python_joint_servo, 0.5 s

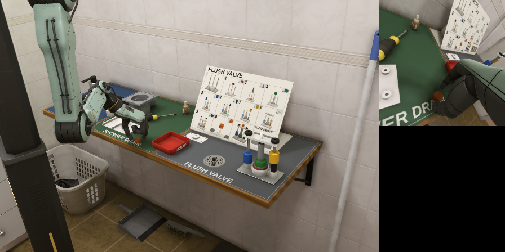R joints -55 -15 109 -37 -89 83, 351 182 30, 0 0 -100, 87 -49 0, 23, tips 19 27 148, 20 84 150, 8 52 90, -13 48 80. Torso joints 825. Base. Camera -185 -1135 802, 46 75 -47, 84 -55 -6
arm.servo_j([-0.968, -0.266, 1.897, -0.641, -1.561, 1.457])
arm.gripper.move(0.023)
arm.move_thumb(0.019, 0.027, 0.148)
arm.move_index(0.020, 0.084, 0.150)
arm.move_middle(0.008, 0.052, 0.090)
arm.move_ring(-0.013, 0.048, 0.080)
torso.move(0.825)
base.move(0.000, 0.000, 0.000)

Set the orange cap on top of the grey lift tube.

arm.servo_j([-0.967, -0.265, 1.869, -0.641, -1.538, 1.474])
arm.gripper.move(0.013)
arm.move_thumb(0.020, 0.033, 0.148)
arm.move_index(0.021, 0.075, 0.150)
